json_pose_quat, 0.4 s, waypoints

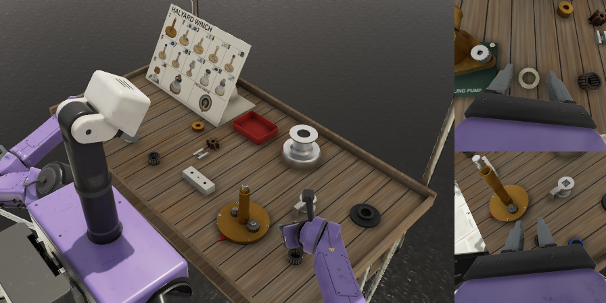R 466 -129 107, 30 66 -69, 91 -42 0, 30. L 416 542 32, 69 -9 -71, -13 -99 0, 70. Base. Camera -183 -618 1070, 50 56 -66, 75 -66 1
{"right": {"position": [0.466, -0.129, 0.107], "rotation": [0.212, -0.774, -0.495, -0.332], "gripper": 0.030}, "left": {"position": [0.416, 0.542, 0.032], "rotation": [0.026, 0.924, -0.062, 0.377], "gripper": 0.070}, "base": [0.000, 0.000, 0.000]}

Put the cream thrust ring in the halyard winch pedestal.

{"left": {"position": [0.422, 0.541, 0.018], "rotation": [0.026, 0.924, -0.061, 0.377]}}
